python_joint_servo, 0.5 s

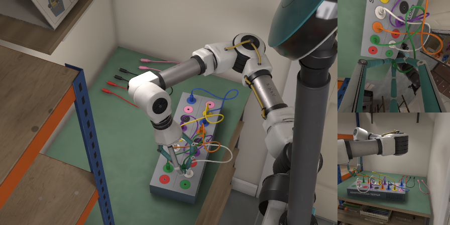R joints 108 55 -91 112 -65 103 65, 376 -183 143, -34 3 -94, -94 9 34, 7, tips 0 -12 197, 8 5 197, -7 5 197. Torso joints 242. Base. Camera 89 587 1486, 24 -56 -79, -92 -39 -1
arm.servo_j([1.883, 0.966, -1.596, 1.956, -1.131, 1.799, 1.133])
arm.gripper.move(0.007)
arm.move_thumb(0.000, -0.012, 0.197)
arm.move_index(0.008, 0.005, 0.197)
arm.move_middle(-0.007, 0.005, 0.197)
torso.move(0.242)
base.move(0.000, 0.000, 0.000)

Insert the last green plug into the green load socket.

arm.servo_j([1.817, 0.975, -1.617, 1.992, -1.185, 1.737, 1.138])
arm.gripper.move(0.009)
arm.move_thumb(0.000, 0.005, 0.191)
arm.move_index(-0.013, -0.008, 0.187)
arm.move_middle(0.012, -0.006, 0.188)
